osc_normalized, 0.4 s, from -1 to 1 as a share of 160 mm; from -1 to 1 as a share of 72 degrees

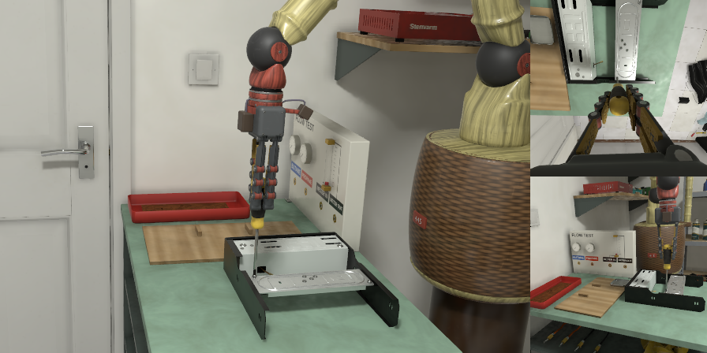R 644 160 229, 3 3 -100, -8 100 3, 31. Camera 976 1344 620, -27 -92 -27, -96 26 5

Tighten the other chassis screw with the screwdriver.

[-0.002, 0.001, -0.002, -0.002, -0.002, -0.690, 0.67]
